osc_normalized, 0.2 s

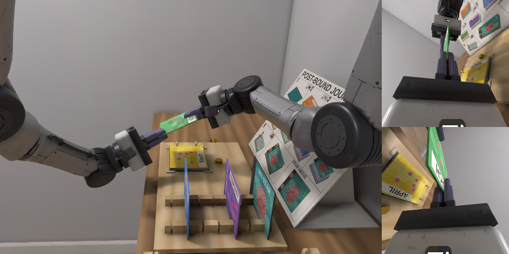R 448 19 162, 32 84 -44, 13 42 90, 2. L 384 99 134, 31 -88 37, -13 -42 -90, 2. Base. Camera -344 84 452, 92 -8 -38, -7 -100 3

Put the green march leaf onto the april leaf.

[0.000, 0.000, 0.000, 0.000, 0.000, 0.000, 0.63, 0.000, 0.000, 0.000, 0.000, 0.000, 0.000, 1.00, 0.000, 0.000, 0.000]
